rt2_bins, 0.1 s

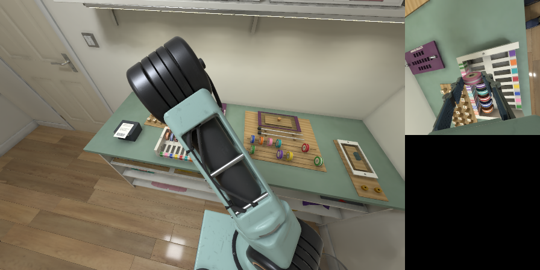R 502 301 935, 31 1 -95, -95 -1 -31, 52. Base. Camera -6 150 1563, 62 13 -78, 20 -98 0

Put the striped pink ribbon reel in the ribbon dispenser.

0 128 128 121 128 128 128 177 128 128 128
